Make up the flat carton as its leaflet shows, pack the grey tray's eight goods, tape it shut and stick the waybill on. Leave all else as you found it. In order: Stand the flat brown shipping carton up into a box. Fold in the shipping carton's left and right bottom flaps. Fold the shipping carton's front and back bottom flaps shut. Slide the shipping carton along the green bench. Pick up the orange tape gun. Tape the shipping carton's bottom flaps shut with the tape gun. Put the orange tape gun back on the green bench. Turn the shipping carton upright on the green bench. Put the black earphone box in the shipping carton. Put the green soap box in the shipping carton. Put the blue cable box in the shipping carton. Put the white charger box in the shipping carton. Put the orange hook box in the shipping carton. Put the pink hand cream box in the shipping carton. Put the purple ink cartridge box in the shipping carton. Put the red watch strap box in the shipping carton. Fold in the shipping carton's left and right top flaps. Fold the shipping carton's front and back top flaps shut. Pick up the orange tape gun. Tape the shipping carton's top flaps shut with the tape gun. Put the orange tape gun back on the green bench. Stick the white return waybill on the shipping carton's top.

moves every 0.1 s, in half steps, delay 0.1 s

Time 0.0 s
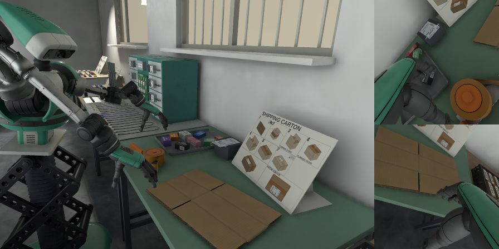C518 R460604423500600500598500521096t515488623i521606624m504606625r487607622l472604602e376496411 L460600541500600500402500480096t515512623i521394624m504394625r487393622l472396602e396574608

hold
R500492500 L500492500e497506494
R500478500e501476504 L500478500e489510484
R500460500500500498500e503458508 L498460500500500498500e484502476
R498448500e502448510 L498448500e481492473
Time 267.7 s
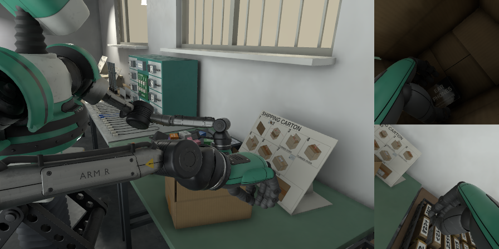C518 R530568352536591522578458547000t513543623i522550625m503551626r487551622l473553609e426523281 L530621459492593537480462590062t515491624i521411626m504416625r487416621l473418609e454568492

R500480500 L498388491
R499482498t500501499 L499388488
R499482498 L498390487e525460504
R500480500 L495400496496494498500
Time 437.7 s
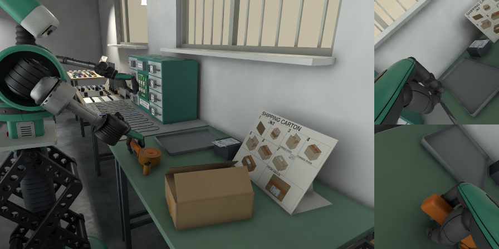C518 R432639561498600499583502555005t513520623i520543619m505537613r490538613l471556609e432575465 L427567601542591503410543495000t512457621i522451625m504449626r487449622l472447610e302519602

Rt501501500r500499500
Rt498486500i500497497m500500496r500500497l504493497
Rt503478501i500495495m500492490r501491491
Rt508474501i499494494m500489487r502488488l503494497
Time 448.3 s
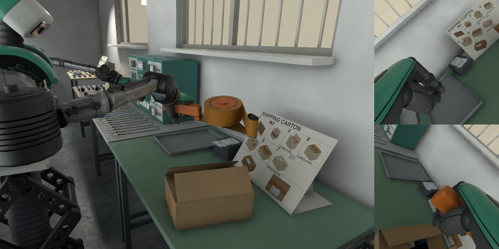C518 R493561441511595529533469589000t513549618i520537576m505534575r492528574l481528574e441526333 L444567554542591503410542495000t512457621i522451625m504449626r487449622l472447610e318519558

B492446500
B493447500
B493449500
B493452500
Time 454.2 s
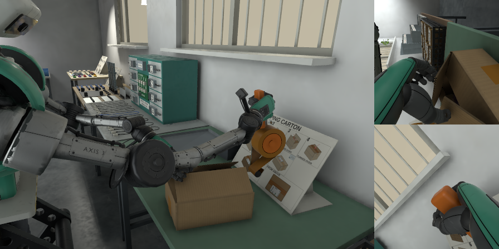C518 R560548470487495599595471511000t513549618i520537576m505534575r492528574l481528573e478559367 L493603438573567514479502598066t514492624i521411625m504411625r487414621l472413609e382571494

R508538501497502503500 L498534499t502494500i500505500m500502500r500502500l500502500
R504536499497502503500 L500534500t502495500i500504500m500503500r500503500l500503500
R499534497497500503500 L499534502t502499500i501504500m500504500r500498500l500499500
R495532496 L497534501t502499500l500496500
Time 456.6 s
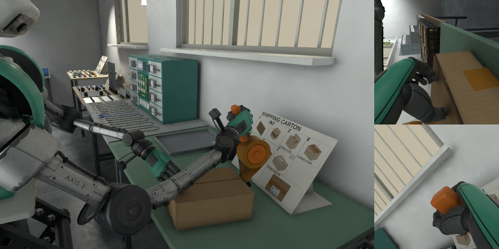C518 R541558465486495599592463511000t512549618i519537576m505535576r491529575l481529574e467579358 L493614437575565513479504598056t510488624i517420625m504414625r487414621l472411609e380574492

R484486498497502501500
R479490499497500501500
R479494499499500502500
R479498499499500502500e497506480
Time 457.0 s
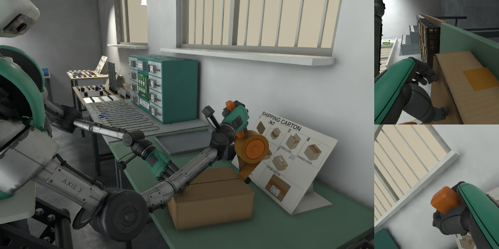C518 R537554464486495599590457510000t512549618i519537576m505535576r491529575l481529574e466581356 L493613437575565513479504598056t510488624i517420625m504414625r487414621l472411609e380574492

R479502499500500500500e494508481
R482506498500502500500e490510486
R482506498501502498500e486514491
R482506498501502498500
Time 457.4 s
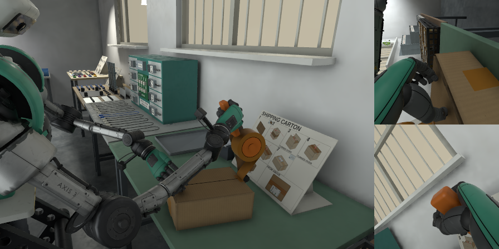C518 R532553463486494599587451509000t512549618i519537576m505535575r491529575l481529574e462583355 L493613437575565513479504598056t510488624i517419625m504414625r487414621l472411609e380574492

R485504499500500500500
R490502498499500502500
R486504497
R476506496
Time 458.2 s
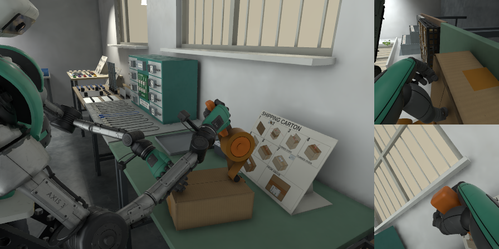C518 R520552460486494599585448509000t513549618i519537576m505535575r491529575l481529574e457588350 L493614437575565513479504598057t511489624i516419625m504414625r487414621l472411609e380574492

R486508497
hold
R506510500498500506500
hold
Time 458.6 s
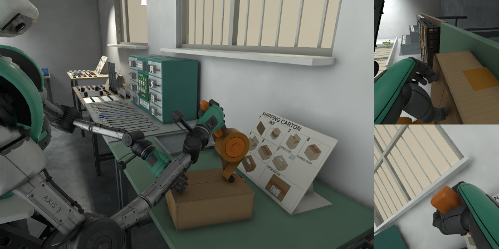C518 R517552460486494599585448509000t513549618i519537576m505535575r491529575l481529574e455590347 L493614437575565513479504598057t511489624i516419625m504414625r487414621l472411609e380574492

hold
L502510507t504503500i503495501
L501496515t504504500i503494501m500499500r500499500l500499500
L503492527502500507500t504506500i503494500m500497500r500497500l500498499
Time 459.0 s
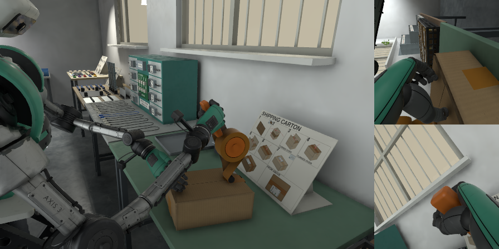C518 R517552460486494599585449509000t513549618i519537576m505535575r491529575l481529574e455589346 L493613438574566513479504598060t512490624i517416625m504414625r487414621l472411609e380574493

L503492537t502506500i503495500m500496500r500496500l500497499
R504510501 L502494541501500504500l500496499
L502496541501500504500
L502496541501500504500
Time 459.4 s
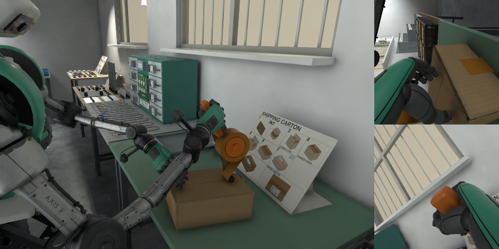C518 R517552460486495599585449509000t513549618i520537576m505535575r491529575l481529574e456589346 L493612446572568514479503598071t515496624i521410625m504410625r487410622l473409609e379570496

L502496541501500504500
L502498541498500506500
L504498542498500506500
L504498542
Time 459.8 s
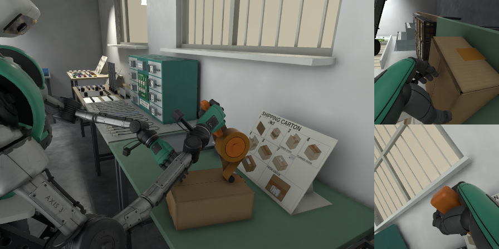C518 R517552460486495599585449510000t513549618i520537576m505535575r491529575l481529574e456589346 L493611455569571513479503598072t515497624i521410625m504410625r487410621l473409609e378567498

L502498541499500504500
L502498541498500506500
R501510498 L505498538500500506500
R482514496502500501500 L522508534499500508500
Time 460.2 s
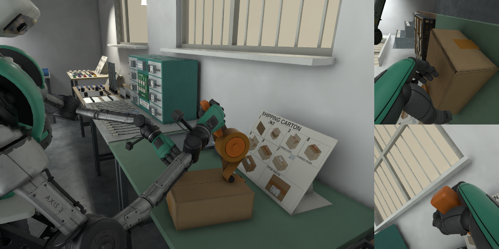C518 R517552460486495599585449510000t513549618i520537576m505535575r491529575l481529574e456589346 L493611464567573513479503598072t515497624i521410625m504410625r487410621l473409609e378565500

R461518490504500495500 L542518526497500514500
R442520485503500492500 L553524517496500516500
R432520482505500491500e428530493 L553528511496498516500
R433520484505500493500e426526494 L537528505500498513500
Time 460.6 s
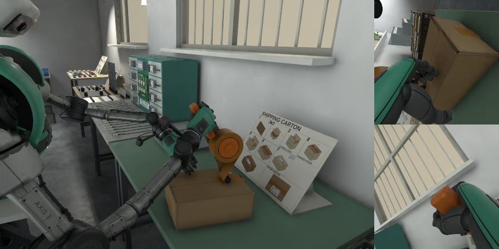C518 R507554457485494599581442509000t513549618i520537576m505535575r491529575l481529574e448593345 L501613468560579510479504598073t515497624i519407625m504410625r487410621l473409609e387565497

R441520487504500495500e431522496 L516526504i503504501
R445520488505500493500e434516495
R447520489505500493500e436514496 Li503506501
R447518489504498495500e436510496 Li504507501
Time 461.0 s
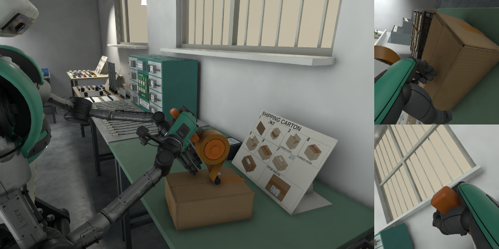C518 R494557454485493599576435507000t513549618i520537576m505535575r491529575l481529574e433598344 L504614469558581508479506598074t515497624i518406624m504410625r487410621l473409609e392565495

R445518486502498494500e437508492 Li504508501
R445518486502500494500e437502492 Li504508502
R445520488504500495500e437500492 Li505509502
R445520488504498495500e440498491 Li505509502
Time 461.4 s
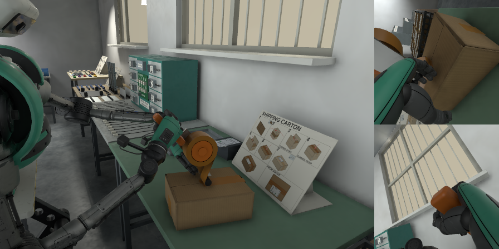C518 R480559450485492599569428505000t513549618i520537576m505535575r491529575l481529574e419599343 L504613468558581508479506598074t515497624i518406625m504410625r487410621l473409609e392566495

R447522489502498494500e449496481 Li505510501
R447522489502500494500e458496474 Li506510501
R445522488502500494500e453494477 Li506511501
R445524488502498494500e453492478
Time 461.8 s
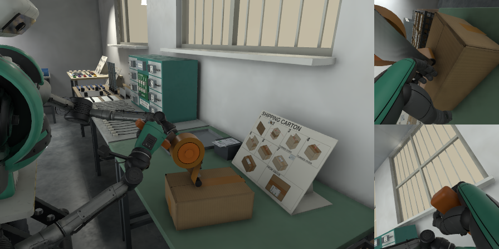C518 R467563447484491598563422503000t513549618i520537576m505535575r491529575l481529574e408599340 L505613468558581507479506598073t515497624i519408625m504410625r487410621l473409609e393566495

R445522488502498494500e463490474 Li506511501
R445522488502500494500e463488472
R445522488501500496500e460486477 Li506512501
R445522488501498496500e468488471
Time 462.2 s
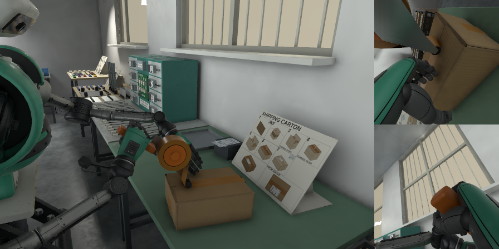C518 R454566444483491598556417502000t513549618i519537576m505535575r491529575l481529574e400597335 L505613468558581508479506597073t515497624i520408625m504410625r487410621l473409609e393566495

R447520489501498496500e477488470 Li506512501
R457518491503498497500e484490473 Li506513501
R466518494501500498500e492492476
R474516497500500500500e492494482
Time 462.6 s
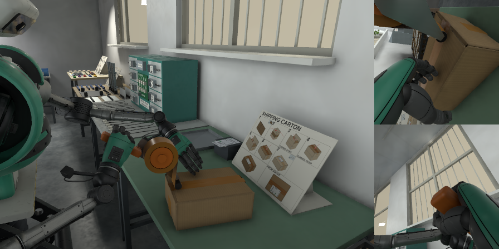C518 R443569441482490598550413500000t513549618i519537576m505535575r491529575l481529574e395594329 L505613468558581508478507597073t515497624i521408625m504410625r487410621l473409609e393566495

R480512497500500500500e490494488 Li505513501
R482508498e491494490 Li505514501
R484506498499498502500e494494487
R484504498e498496487
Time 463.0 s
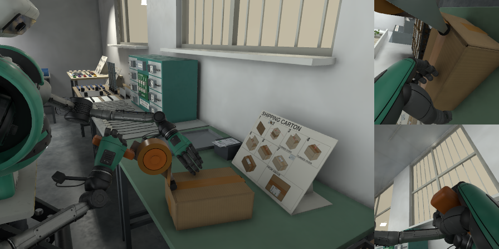C518 R437571440482490598547412500000t513549618i519537576m505535575r491529575l481529574e393593326 L505613468558581507478507597073t515497624i521409625m504410625r487410621l473409609e393566495

R484504498501500503500e499496485 Li505514501
R485510499500500500500e500498487 Li505514501
R492514499501500498500e503498492
R496518501e505500498 Li505514501
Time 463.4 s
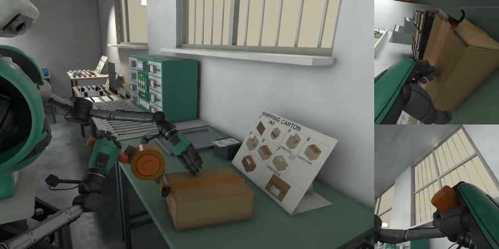C518 R433573439481489598546411499000t513549618i519537576m505534575r491528574l481528573e393593323 L505613468559581507478507597072t515497624i521409625m504410625r487410621l473409609e393566495

R497522501501500496500e504500501
R497524501500500494500e505502504 Li504515501
R501522503499500491500e507504505
R513514505e512508507 Li504515500
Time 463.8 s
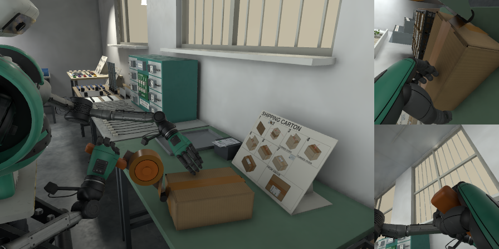C518 R432578438481488598545411498000t513549618i519537576m505534575r491528574l481528573e393592323 L505613468559581507478507597072t515497624i521409626m504410625r487410621l473409609e393565494

R523506508e519508507
R526498510499500496500e521508508
R524494509e519508507
R517496506e514506503
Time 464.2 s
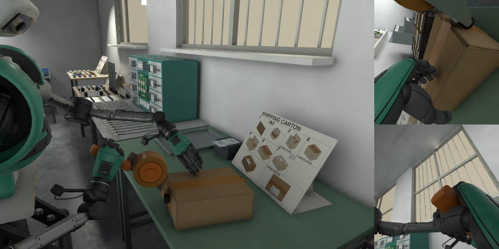C518 R435579439481488598545411498000t513549618i520537576m505534575r492528574l481528573e395594325 L505613468559581507478507597072t515497624i521410625m504410625r487410621l473409609e393566494

R511498504e511504500
Re511502500
hold
hold
R511506504 Li504515500
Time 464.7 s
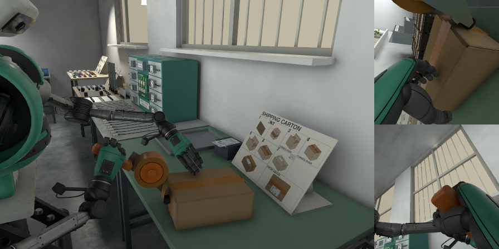C518 R436578440482488598546411498000t513549618i520537576m505534575r492528574l481528573e396594325 L505613468559581508478507597072t515497624i521409625m504410625r487410621l473409609e393565494

R515514505
R515518505
R517514506498500495500
R526500510497498503500
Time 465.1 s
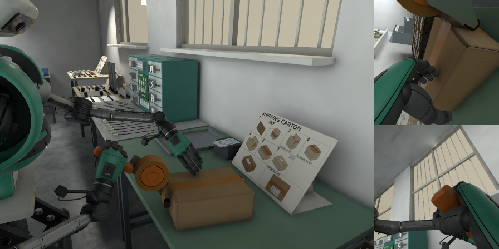C518 R437581440482489598546411498000t513549618i520537576m505534575r492528574l481528573e396594326 L505613468559581508478507597072t515497624i521410625m504410625r487410621l473409609e393566494

R536484511495498509500
R543474511494498511500
R543472511496500511500e522508499
R542472513495500513500e523508502
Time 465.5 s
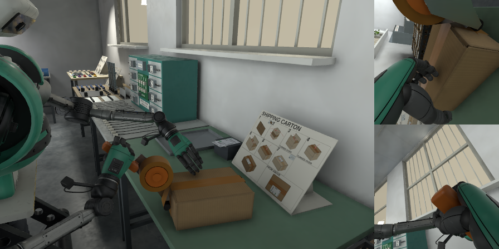C518 R444578441483490598557418502000t513549618i520537576m505534575r492528574l481528573e398595326 L505613468559581508478507597072t515497624i521410625m504410625r487410621l473409609e393566494

R540472513495500513500e523508500
R540472513494500511500e525506501 Li504515501
R538474512494498511500e527506501
R538472512495498513500
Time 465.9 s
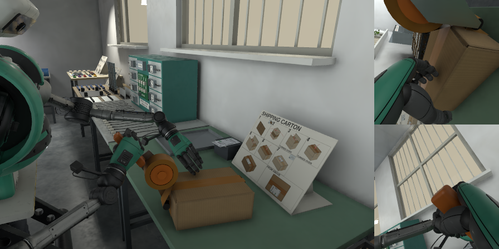C518 R452572444484491598568427504000t513549618i520537576m505534575r492528574l481528573e401596326 L505613468558581507478507597072t515497624i521409625m504410625r487410621l473409609e393566494

R536474511496500511500
R525484507496500505500
hold
hold
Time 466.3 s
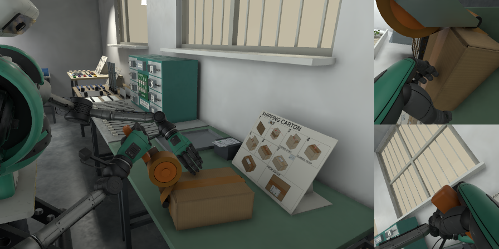C518 R458568445485491598576435506000t513549618i520537576m505534575r492528574l481528573e405597327 L505613468558581507478507597072t515497624i521409626m504410625r487410621l473409609e393566494

hold
R469484493 L494488511507496505500t500495500i501508500m500505500r500505500l500505501
R440464483499500491500 L488448515504494506500i500505500l500505501
R446434480495500490500 L483430517499488504500t500495500i499501499m500505500r500505500l499503500
R473414486491498488500 L477442517493482502500t500495500i499505500m500505500r500505500l499499499
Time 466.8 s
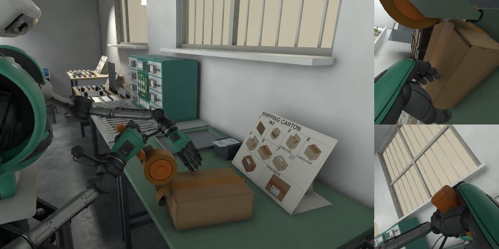C518 R452564443485492599575434506000t513549618i520537576m505534575r492528574l481528573e400595324 L504608470557582509476506597063t515493624i522417626m504414625r487413621l474415610e391563497

R507422509485496488500 L477464515491482501500t500495500i500505500m500505500r500505500l499497498
R535442532479498488500 L482476515489484500500t500495500i500505500m500505500r500505500l499496498
R550458544473498488500e717482507 L485482518489484500500t500496500i500505500m500505500r500505500l499492498
R553468547470498489500e724448511 L482482519490484503500t500496500i500505500m500505500r500505500e471484515
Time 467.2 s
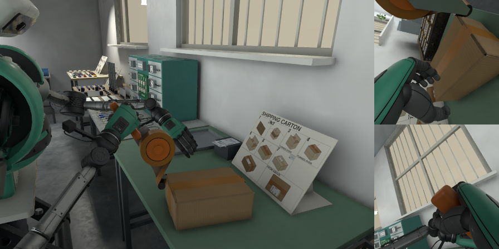C518 R452549445483502599570430513000t513549618i520537576m505534575r492528574l481528573e421597321 L499599473555583511464512592052t515488624i521421625m504420625r487419622l474417611e384560501

R556476546468500488500e700420518 L481482517490484503500t500496500i500505500m500505500r500505500
R548480537472502490500e651416519 L483482513491486501500t500496500i500505500m500505500r500505500
R537486528476500491500e614418514 L484486509492490499500t500496500i500505500m500505500r500505500
R530488522477500492500e604406508 L486488510494490500500t500496500i500505500m500505500r500505500
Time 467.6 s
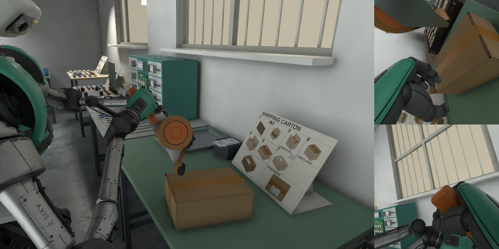C518 R462543455482522596566430528000t513549618i520537576m505534575r492528574l481528573e461584325 L496595477552584511453518587041t515483624i521427625m504426625r487426622l472410609e379557504

R530490522480500491500e607376503 L488488509494490500500t500496500i500505500m500505500r500505500
R531488520480500491500e601350503 L490488509496492501500t500496500i500505500m500505500r500505500
R535490515479500492500e584338503 L489490507496492501500t500496500i500506500m500505500r500505500
R530490511481500493500e562334506 L488490509496492501500t500496500i500506500m500505500r500505500
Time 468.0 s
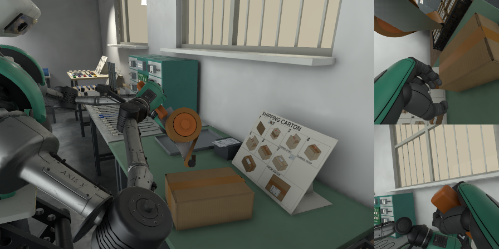C518 R468541460482534592563432538000t513549618i520537576m505534575r492528574l481528573e482561326 L493592479552585511447522582030t515478624i521434626m504433625r487432622l472410609e375556505

R528488510482500491500e543332511 L488490509494492500500t499496500i500506500m500505500r500505500
R528488510482500491500e522330516 L488490509494492500500t499496500i500506500m500505500r500505500
R533486510480500491500e503326522 L488488509494490500500t500496500i500506500m500505500r500505500
R535488510478500490500e482324527 L488486510494490500500t500496500i500506500m500505500r500505500
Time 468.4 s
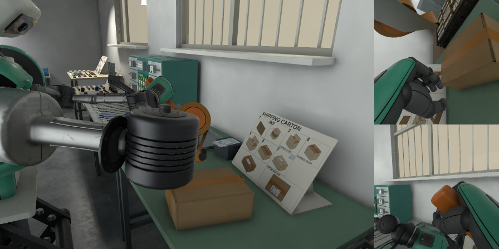C518 R473541463482545588561435546000t513549618i520537576m505534575r492528574l481528573e491528329 L491590481551585510442525578018t515473624i521441626m504439625r488438622l472410609e371555506

R536488507476500489500e464338534 L485484512493488502500t500496500i500506500m500505500r500505500
R537488505473500488500e452358533 L483484513491486501500t500496500m500505500r500505500
R542492502467498486500e443372534 L481480517491484501500t500496500m500505500r500505500
R546498497463498484500e438390535 L479478518489482500500t500496500m500504500r500505500
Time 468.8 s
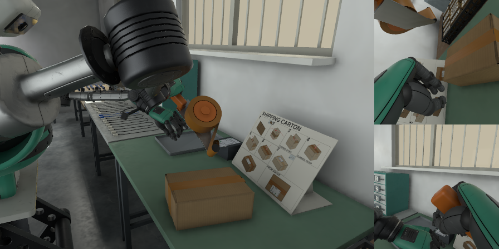C518 R480540465483559579557440556000t513549618i520537576m505534575r492528574l481528573e485497335 L488587483550586510435529571007t515469624i521448626m504445626r488445622l472410609e367552507

R545502487461498484500e440410529 L476474519487480502500t500496500
R541512475459496483500e445428523 L473476520487480502500t500495500
R538520459459496483500e453444513 L475474521487480500500t500495500
R533530444461496484500e463458503 L476474519487480502500t500495500
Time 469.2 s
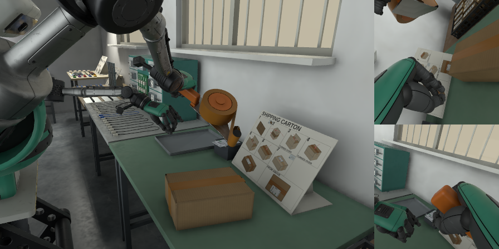C518 R490543462487578561550452572000t513549618i520537576m505534575r492528574l481528573e475480339 L483582487548587509426534558000t515463624i521449626m504449626r488449622l472410609e360548508

R527536431463496484500e471470492 L476474519487480502500t500495500
R521532437471494487500 L478476520489480500500t500493497i499504498m500502499
R510518465482496491500 L485488512493488502500t502483493i499510496m500505498
L495494502t503478490i499514494m500506497l500501500
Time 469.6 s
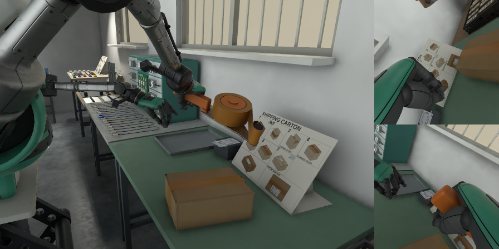C518 R497552448493591540544467584000t513549618i520537576m505534575r492528574l481528573e471475336 L478577492546588508418539542000t515459625i521449626m504449625r488449622l472410609e353542509

L499500502500500500500t502484494i499510496m500504498
Lt501494498i498505498m500501499
Lt500501500i498502499m501500500l500501500
R499496497497500497500 Li499502499
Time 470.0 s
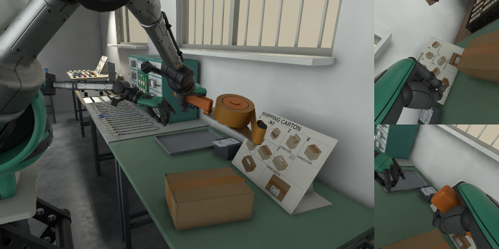C518 R497552447493592538543468585000t513549618i520537576m505534575r492528574l481528573e470475336 L477577492546589508417539541000t515456623i522449626m504451625r488449622l472411609e352541509

hold
Ll500501500
R497498501497500497500
hold
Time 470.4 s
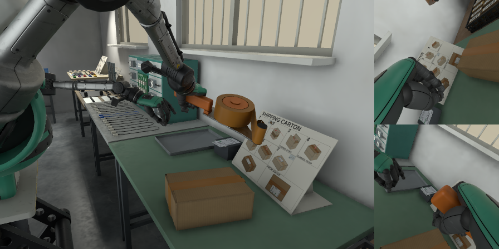C518 R497552447493592538543469585000t513549618i520537576m505534575r492528574l481528573e470475336 L477577492546589508417539541000t515458624i521448626m505451625r488449622l472412609e352542509

R498496499
hold
Ll500501500
hold
hold
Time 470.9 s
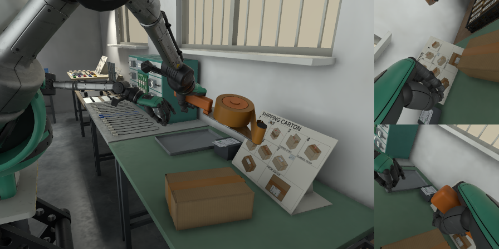C518 R497552447492592537543469585000t513549618i520537576m505534575r492528574l481528573e470474337 L477577492546589508417539541000t515458624i521448626m505451625r488449622l472414609e352542509

R502510477491498495500 L492494504498496499500
R504522455484498492500e514518462 L488490510494490500500e485484499
R506524443481500489500e515532446 L485486512494488500500l500501500
R510530427476504485500e516548427 L484496509493490502500
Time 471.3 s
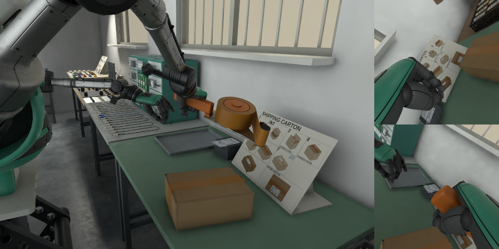C518 R496557443490594533540473588000t513549618i520537576m505534576r492528574l481528573e473476334 L475576494545589507416540536000t515458624i521448626m505451625r488449622l472414609e351538508

R525516407478504477500e515554395 L483474517492486499500
R527534384478502477500e517580378 L476478519487482502500
R520532386485496484500e503590380 L475474516487480502500
R511526393490492488500e487596384 L474472518487478502500
